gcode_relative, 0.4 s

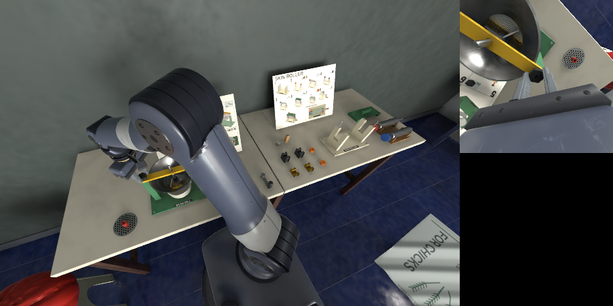R 426 313 193, -1 0 -100, -79 61 0, 28. Base. Camera 11 128 742, 57 -22 -79, -36 -93 0

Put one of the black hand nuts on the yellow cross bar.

G91 G1 X0.0 Y0.0 Z0.0 A0.1 B0.3 C13.4 S54.7
